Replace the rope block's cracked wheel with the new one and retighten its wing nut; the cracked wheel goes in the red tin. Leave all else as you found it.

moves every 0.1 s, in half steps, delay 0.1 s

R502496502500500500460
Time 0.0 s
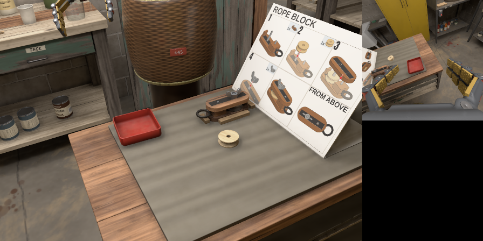C535 R427582494520558421402515486132e443444565

R508498501500498502460
R520502499503492506460
R540510498505484509500
R562516493508476515500
R575522491509472519460
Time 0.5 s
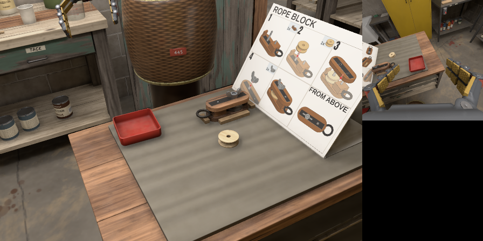C535 R434584493524562425403509477122e446444563

R583522490511468521460
R584522492511466521460
R583522490511466521460
R581524490511466519466
R583524490511466519500
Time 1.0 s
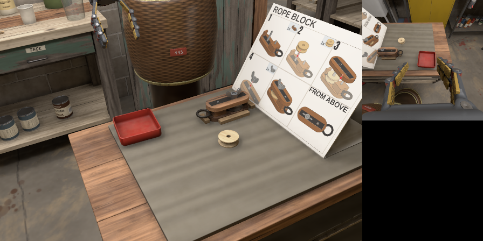C535 R452591490530572438412497453081e454443559

R583524490511466521500
R584522492511466521500
R582522492511466521500
R581522490511466521500
R583524490511466521500
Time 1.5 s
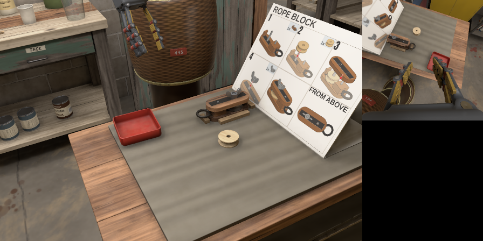C535 R475598486531585458433488427061e468442550

R583522488511466519500
R581522488511468519500
R579524488509468519500
R581524490509466519500
R581522490511466519500
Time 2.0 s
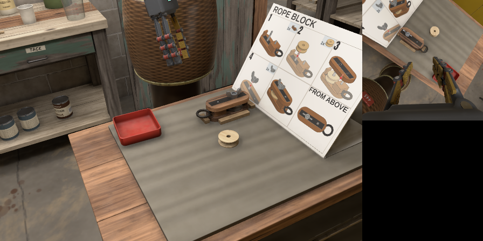C535 R496605483525594475460487410061e480443538

R577522488511468519500
R573522487511470517500
R569520490508470515500
R563516491508474513500
R559514491506476513500
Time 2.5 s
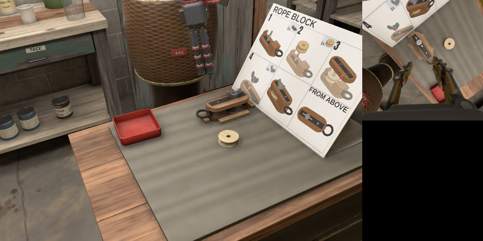C535 R513611480515598489485491402061e494444523

R559514491506476513500
R565518490508472513500
R565524488508472515500
R551540490508478513500
R536546495505486509500
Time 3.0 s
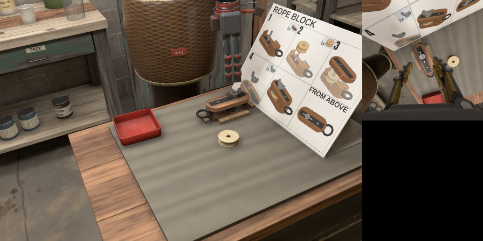C535 R530618477502600499510499400061e513453515

R514538500503492504500
R502520502
R496508503
hold
hold
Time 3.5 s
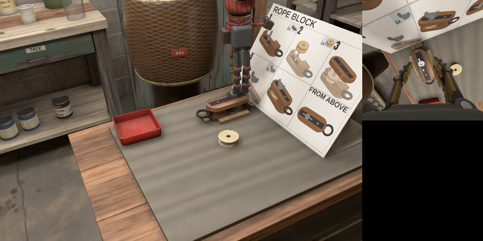C535 R532624477500600500513500401061e516458511

hold
hold
hold
R494494503
hold
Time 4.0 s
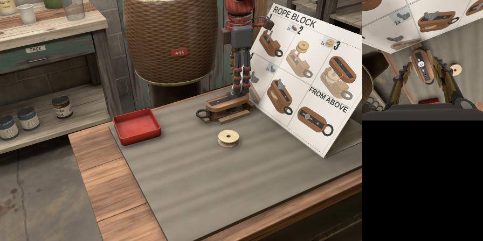C535 R532624476500600500513500401061e516458511

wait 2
R498496502
hold
R496498503
R491506505
R487516506
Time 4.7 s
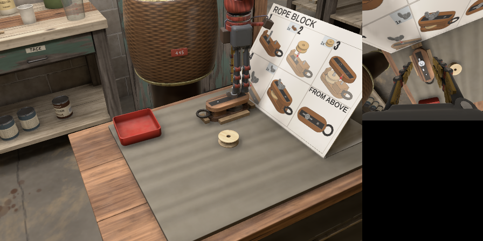C535 R532624477500600500513500401061e516458511

R487526506
R490530503498498500500
R493526505
R497516505
R498506502
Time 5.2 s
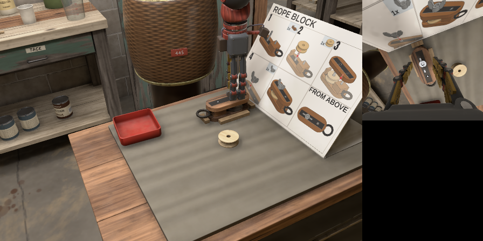C535 R530631478500600500514500401061e517463507

hold
R496498503
R496498503
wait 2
R498498502500500500460
R498498502500500500460
R498496502500500500460
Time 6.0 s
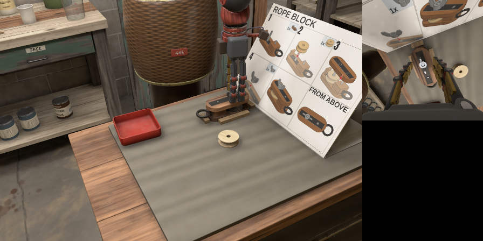C535 R530632478500600500514500401061e517463506

hold
hold
hold
R496498501500500498460
R496498501500500498460
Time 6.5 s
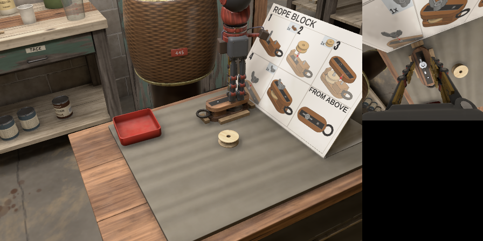C535 R530632478500600500514500401038e517463506

R496498503500500500462
R498496502
hold
hold
hold
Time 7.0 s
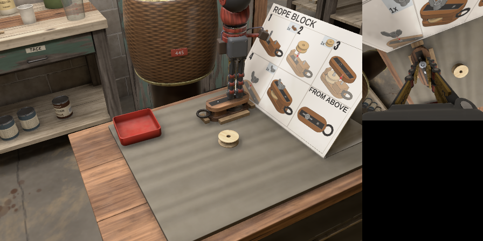C535 R530632478500600500514500401020e517463506

R498496502500470500500
R498496502500426500500
R498496502500396500500
R498496502500388500500
R498496502500388500500
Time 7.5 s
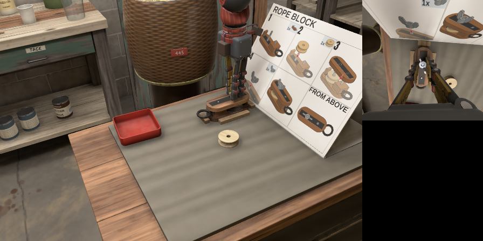C535 R530632478500600500561500421020e517463506

R498496502500388502500
R498496502498388502500
R497496505498386502500
R497496505500386500500
R497496505500388502500
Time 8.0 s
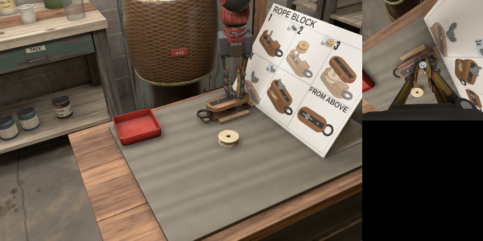C535 R530632477500600499598500518020e517463507

R496496503500388502500
R497496505500388502500
R496496503500388502500
R496496503500386502500
R496496503500386502500
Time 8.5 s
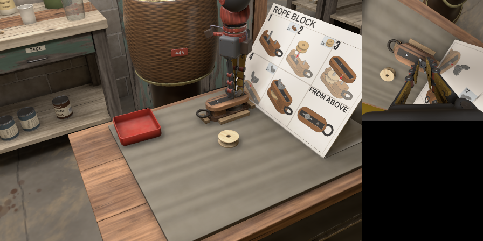C535 R530632478500600500540500592020e517463507

R496496503500388502500
R496496503498388502500
R496496503498386500500
R496496503500386500500
R498496502500388502500
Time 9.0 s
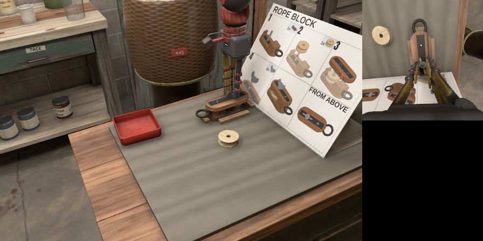C535 R530632478500600499454501589020e517463507

R498498502500388502500
R498496502498388500500
R496496501498388500500
R498496500498388500500
R498496500500418500500
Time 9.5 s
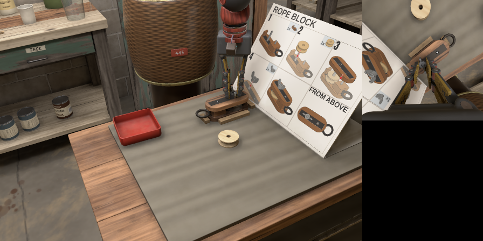C535 R530632478500600500401500511020e517463507

R498496500500462500500
hold
hold
R498496502500500498540
R498496502500502500540
R498496502500504500540
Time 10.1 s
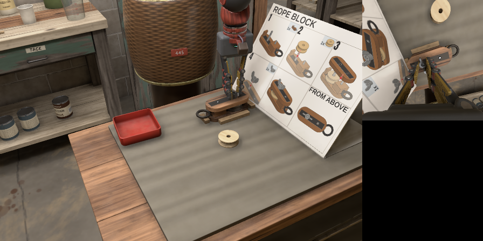C535 R530632478500600500401500484020e517464507

R498496502500504500540
R498496500500504498540
R496496501500512500540
R496496503500550500500
R498498502500588500500
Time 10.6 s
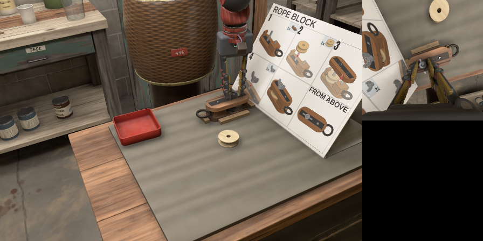C535 R530632477500600500401500489034e517463507

R498498502500612498500
R498498502500616498500
R496496503500616498500
R498496502500616500500
R498496502500616500500
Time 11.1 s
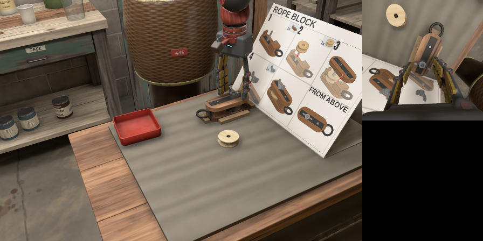C535 R530632478500600500437500578061e517463507

R498496500500616498500
R496496501500616498500
R496496501502616498500
R498498502502616498500
R498498502500616500500
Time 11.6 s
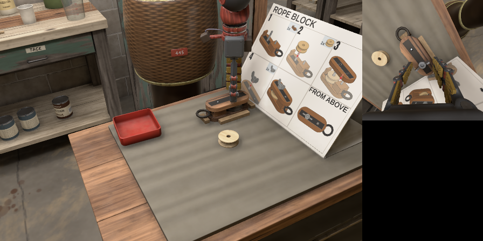C535 R530632478500600500534500594061e516464508

R498498502500616500500
R498496502500616498500
R496496503500616498500
R496496503502616498500
R498496502502616498500
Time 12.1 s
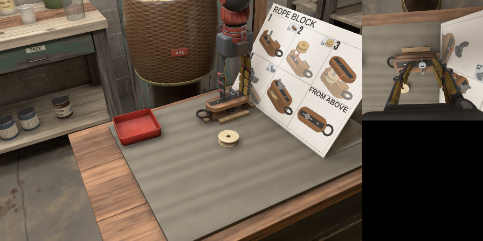C535 R530632478500600499598500520061e516464508

R498496500500616498500
R498496500500614500500
R498498502500614500500
R498496502500616498500
R498496502500616498500
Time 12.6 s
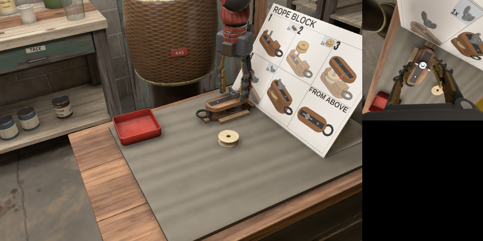C535 R530632478499600500576500435061e517464508

R498496500500616498500
R496498503502616498500
R496498503500616498500
R498498502500616498500
R500496502500616500500
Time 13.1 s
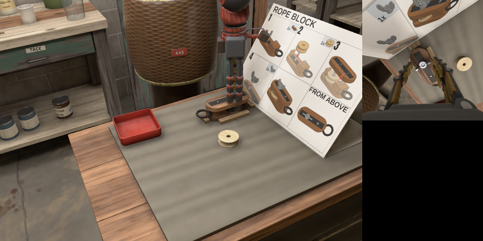C535 R529632478500600500474500403061e516464508

R498496502500608500500
R498496500500570498500
R496498501500528498500
R496496501
R498496502500500500500
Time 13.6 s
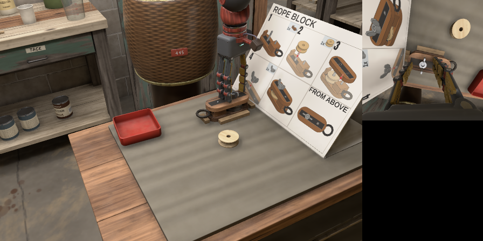C535 R530632478500600500423500437061e516464509

hold
hold
R498498502500500500460
R496498503500500500460
R496496503500500500460
hold
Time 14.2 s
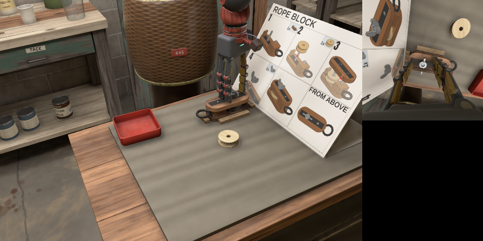C535 R530632478500600500422500437061e516464509

hold
R498498502500500500460
R498498500500500500460
R498498500500500500460
R498496500500500500463
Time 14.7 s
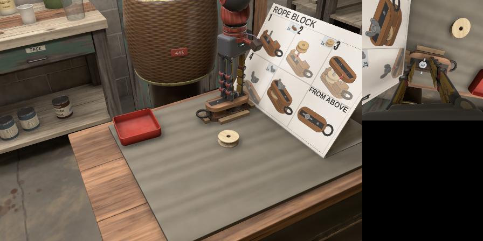C535 R530632478500600500422500437033e516464509

hold
hold
hold
hold
hold
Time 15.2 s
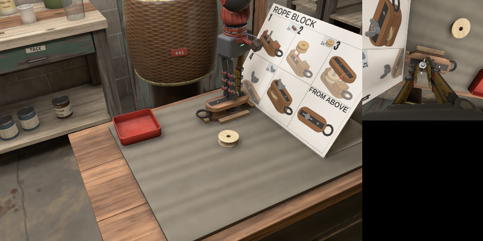C535 R530632478500600500422500437020e516464509

R498496502500474500500
R498496502500432500500
R496496503498398500500
R496496503498386500500
R496496503500384500500
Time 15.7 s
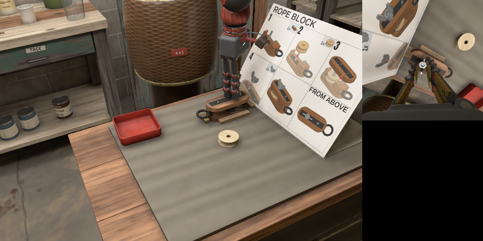C535 R530632478500600500462500407020e516464509

R498496502500382502500
R498496500500382502500
R498496502498384500500
R498496502498384500500
R498496502498382500500
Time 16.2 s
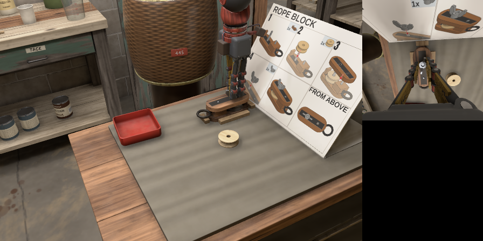C535 R530632478500600500559500419020e516464509

R498496502500382500500
R498496502500384502500
R496496503500384502500
R496496503500384500500
R496496503500384500500
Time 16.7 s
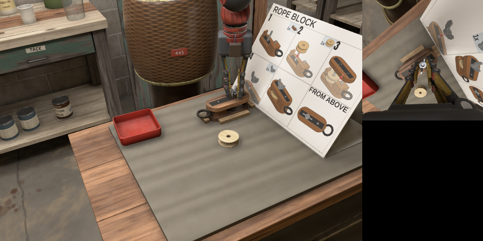C535 R530632478500600500600500499020e516464509

R496496503498382502500
R496496503498382502500
R496496503498382502500
R498496502500384502500
R498496502500384502500
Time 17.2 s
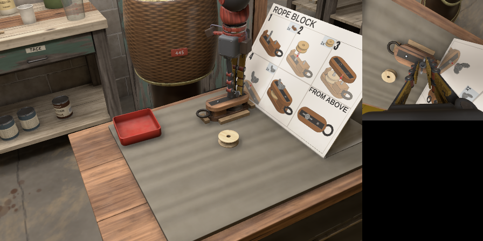C535 R530632478500600500544500590020e516464510

R498496502500382502500
R496496503498382500500
R496496503498384500500
R496496503498384500500
R496496503498384502500
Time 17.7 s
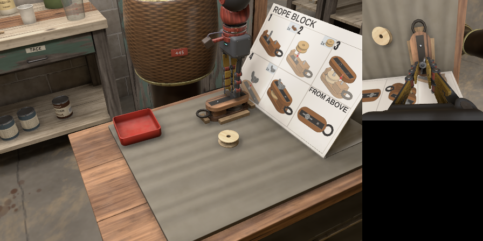C535 R530632478500600500446500584020e515464510

R496496503500384502500
R498496502500384502500
R498496502500382500500
R498496502498406500500
R496496503498452500500
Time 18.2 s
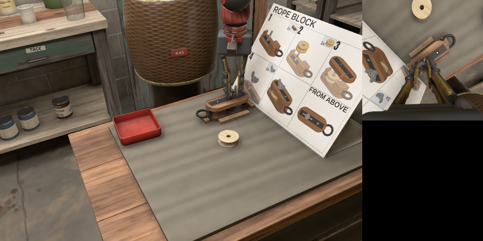C535 R530632478500600500400500508020e516464510

R498496500500486500500
hold
hold
hold
R496496503498502500540
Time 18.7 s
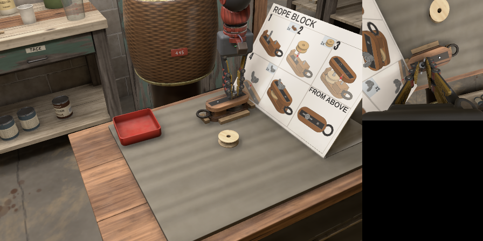C535 R530632478500600500401500487020e516464510

R496496503498504500540
R498496502500504498540
R498496502500504498540
R498496502500504500540
R498496502500512500500
